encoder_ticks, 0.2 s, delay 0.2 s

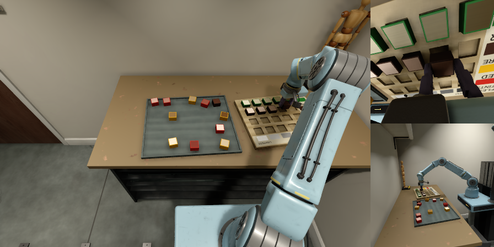R joints 32 52 8 74 -25 63 -47, 615 -292 62, 0 0 -100, 12 -99 0, 35. Torso joints 480. Base. Camera 16 183 662, 63 -1 -78, -2 -100 0
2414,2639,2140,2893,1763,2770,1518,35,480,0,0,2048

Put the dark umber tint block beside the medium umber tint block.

2407,2659,2134,2894,1763,2748,1532,0,480,0,0,2048
